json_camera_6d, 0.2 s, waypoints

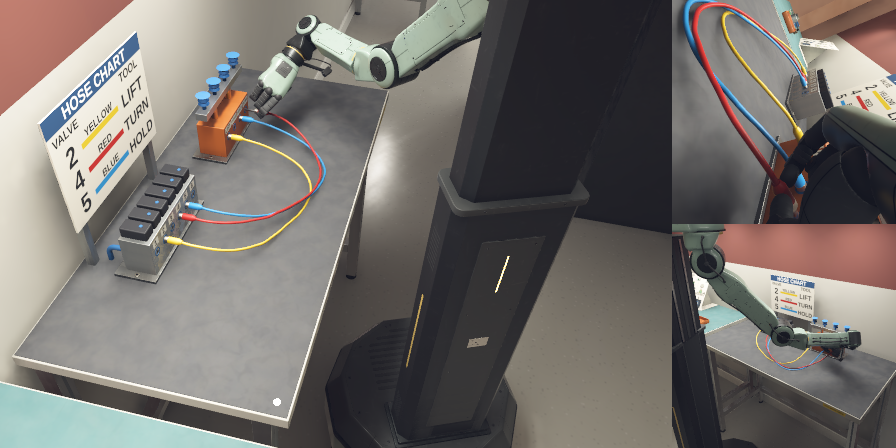R -209 -304 1640, -58 62 53, -21 52 -83, 3, tips 23 40 129, 25 68 131, 8 55 75, -14 52 66. Base. Camera 976, 5 -72 -69
{"arm": {"position": [-0.209, -0.304, 1.640], "rotation": [0.787, 0.592, 0.172, -0.207, 0.517, -0.831], "gripper": 0.003, "thumb": [0.023, 0.040, 0.129], "index": [0.025, 0.068, 0.131], "middle": [0.008, 0.055, 0.075], "ring": [-0.014, 0.052, 0.066]}, "base": [0.000, 0.000, 0.000]}

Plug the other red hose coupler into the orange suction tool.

{"arm": {"position": [-0.214, -0.306, 1.640], "rotation": [0.790, 0.593, 0.155, -0.222, 0.512, -0.830], "gripper": 0.001, "thumb": [0.024, 0.053, 0.122], "index": [0.027, 0.056, 0.123], "middle": [0.008, 0.054, 0.075], "ring": [-0.014, 0.052, 0.067]}, "base": [0.000, 0.000, 0.000]}
